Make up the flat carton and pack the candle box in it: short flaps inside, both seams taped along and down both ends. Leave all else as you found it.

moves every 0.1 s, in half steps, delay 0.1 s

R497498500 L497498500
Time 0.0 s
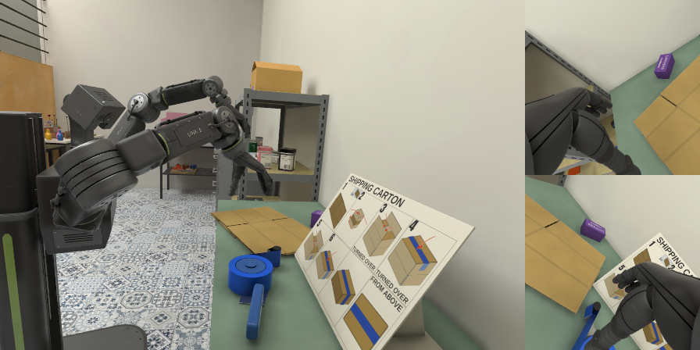C512 R494550433500600500592500540081t513490603i518589604m503590605r489590602l476588586e433528363 L475519532500600500408500460080t513510603i518411604m503410605r489410602l476412586e382499535

L496500501
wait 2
Re501494499 Le500492503
R497500503
Re503488497 Le497482506
Re504488496 Le496478507
Re503486494 Le497474508
R497500500e503486494 L499500501e497474508
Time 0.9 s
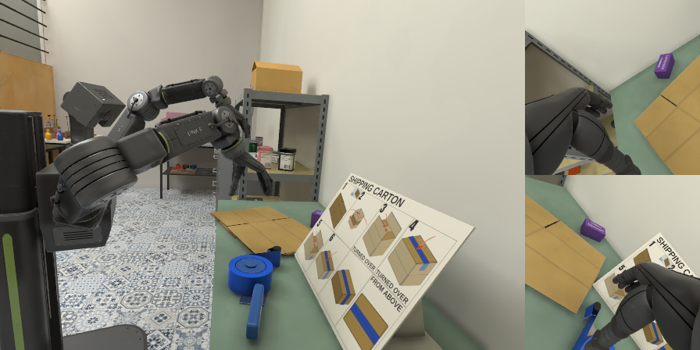C512 R494550434500600500592500540081t513490603i518589604m503590605r489590602l476588586e434527363 L475519532500600500408500460080t513510603i518411604m503410605r489410602l476412586e382497536

Re503484494 Le497472508
Re503482494 Le497470508
Re503480494 Le496466510
Re504478493 Le496464510
Re504476493 L496500501e496460510
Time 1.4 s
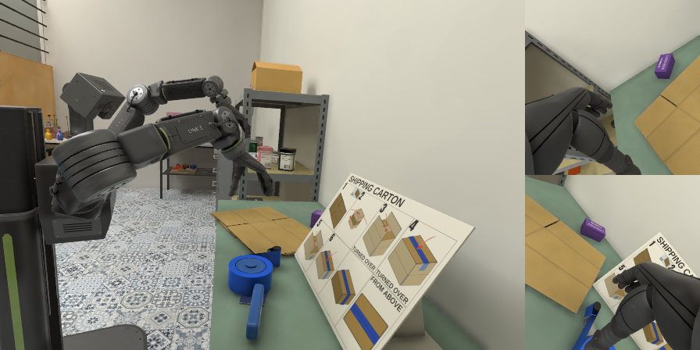C512 R494551433500600500592500540081t513490603i518589604m503590605r489590602l476588586e434524361 L475519532500600500408500460080t513510603i518411604m503410605r489410602l476412586e380491538

Re504474493 Le496458510
Re504472493 Le497456508
Re504472493 Le499454507
Re504470493 Le500452508
Re506468494 Le501450507
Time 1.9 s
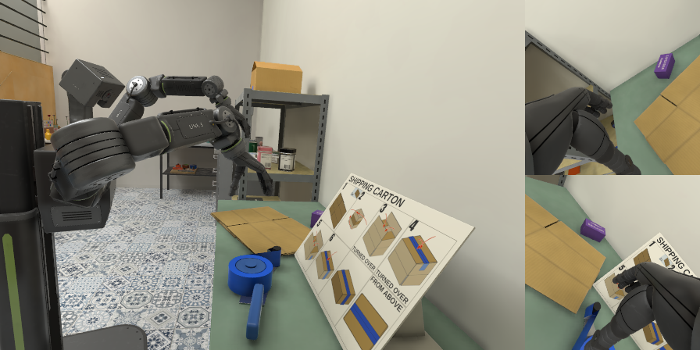C512 R494551433500600500592500540081t513490603i518589604m503590605r489590602l476588586e435519360 L475519532500600500408500460080t513510603i518411604m503410605r489410602l476412586e379482539

Re506466494 Le501448507
Re506464494 Le504448507
Re506464494 Le506448506
Re506462497 Le507448504
Re506462497 Le508448503
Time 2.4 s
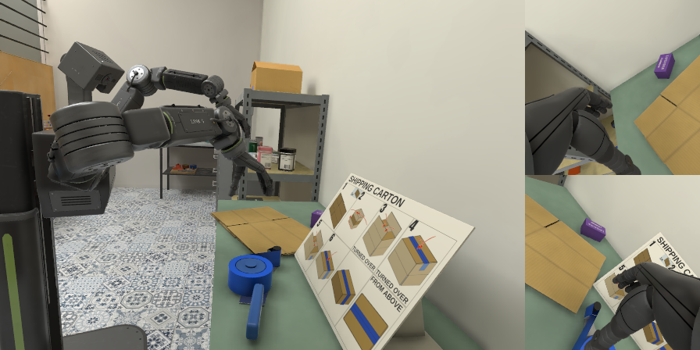C512 R494551433500600500592500540081t513490603i518589604m503590605r489590602l476588586e436512358 L475519532500600500408500460080t513510603i518411604m503410605r489410602l476412586e379472541

Re506462497 Le510448501
Re507460499 Le510448501
Re507460499 Le511448500
Re506458500 Le513448499
Re507458501 Le514450497
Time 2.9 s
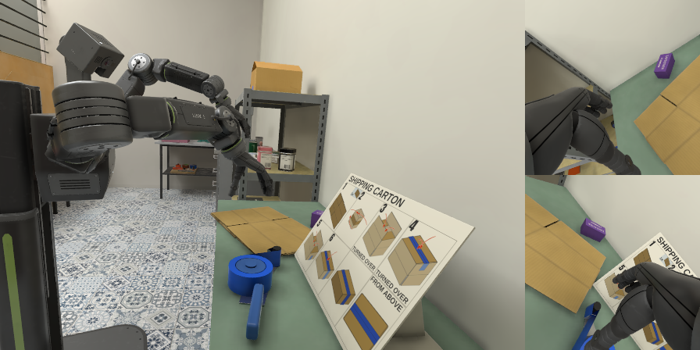C512 R494551433500600500592500540081t513490603i518589604m503590605r489590602l476588586e436505357 L475519532500600500408500460080t513510603i518411604m503410605r489410602l476412586e381461541

Re507458501 Le516450496
Re508458503 Le517452497
Re508458503 Le518454501
Re510460504 Le521458507
Re510458504 Le520460511
